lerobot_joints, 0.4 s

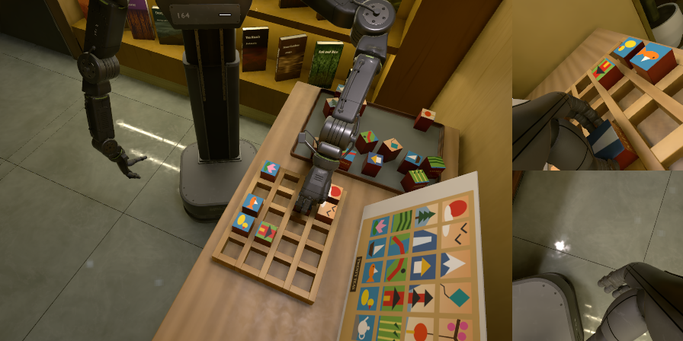R joints 5 32 -57 28 106 -33 11, 179 -331 549, -40 68 -61, 43 -45 -78, 81, tips 13 -10 103, 18 89 104, 3 90 105, -11 90 102, -24 88 86. L joints 80 46 -108 78 85 -26 6, 610 228 918, -1 -2 -100, -86 50 0, 39, tips 13 -13 105, 20 -65 105, 5 -65 105, -9 -36 47, -18 -35 43. Torso joints 816. Base. Camera 992 21 1608, -58 10 -81, 12 99 4
{"right_j1.pos": 5.1, "right_j2.pos": 31.9, "right_j3.pos": -56.5, "right_j4.pos": 28.3, "right_j5.pos": 106.1, "right_j6.pos": -33.3, "right_j7.pos": 10.8, "right_grip.pos": 100, "right_thumb_x.pos": 12.5, "right_thumb_y.pos": -10.4, "right_thumb_z.pos": 103.3, "right_index_x.pos": 17.7, "right_index_y.pos": 89.0, "right_index_z.pos": 104.3, "right_middle_x.pos": 3.3, "right_middle_y.pos": 89.7, "right_middle_z.pos": 105.3, "right_ring_x.pos": -10.5, "right_ring_y.pos": 90.0, "right_ring_z.pos": 102.2, "right_little_x.pos": -23.7, "right_little_y.pos": 87.9, "right_little_z.pos": 85.7, "left_j1.pos": 79.7, "left_j2.pos": 45.7, "left_j3.pos": -108.0, "left_j4.pos": 77.7, "left_j5.pos": 85.4, "left_j6.pos": -26.4, "left_j7.pos": 5.7, "left_grip.pos": 48, "left_thumb_x.pos": 12.8, "left_thumb_y.pos": -13.4, "left_thumb_z.pos": 104.7, "left_index_x.pos": 20.1, "left_index_y.pos": -65.2, "left_index_z.pos": 105.4, "left_middle_x.pos": 5.3, "left_middle_y.pos": -64.9, "left_middle_z.pos": 105.4, "left_ring_x.pos": -8.8, "left_ring_y.pos": -35.7, "left_ring_z.pos": 47.0, "left_little_x.pos": -18.2, "left_little_y.pos": -34.8, "left_little_z.pos": 42.7, "t1.pos": 815.5, "forward.pos": 0.0, "left.pos": 0.0, "turn_left.pos": 0.0}

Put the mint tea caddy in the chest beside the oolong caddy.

{"right_j1.pos": 5.1, "right_j2.pos": 31.9, "right_j3.pos": -56.6, "right_j4.pos": 28.4, "right_j5.pos": 106.1, "right_j6.pos": -33.3, "right_j7.pos": 10.9, "right_grip.pos": 100, "right_thumb_x.pos": 12.5, "right_thumb_y.pos": -10.3, "right_thumb_z.pos": 103.3, "right_index_x.pos": 17.8, "right_index_y.pos": 89.0, "right_index_z.pos": 104.3, "right_middle_x.pos": 3.3, "right_middle_y.pos": 89.6, "right_middle_z.pos": 105.3, "right_ring_x.pos": -10.6, "right_ring_y.pos": 89.9, "right_ring_z.pos": 102.2, "right_little_x.pos": -23.7, "right_little_y.pos": 87.8, "right_little_z.pos": 85.8, "left_j1.pos": 80.8, "left_j2.pos": 46.6, "left_j3.pos": -107.9, "left_j4.pos": 79.2, "left_j5.pos": 85.0, "left_j6.pos": -27.6, "left_j7.pos": 6.5, "left_grip.pos": 54, "left_thumb_x.pos": 12.7, "left_thumb_y.pos": -11.0, "left_thumb_z.pos": 104.9, "left_index_x.pos": 20.0, "left_index_y.pos": -67.9, "left_index_z.pos": 105.5, "left_middle_x.pos": 5.4, "left_middle_y.pos": -67.8, "left_middle_z.pos": 105.7, "left_ring_x.pos": -8.9, "left_ring_y.pos": -35.9, "left_ring_z.pos": 46.7, "left_little_x.pos": -17.9, "left_little_y.pos": -34.8, "left_little_z.pos": 42.7, "t1.pos": 815.4, "forward.pos": -0.1, "left.pos": 0.0, "turn_left.pos": 0.0}
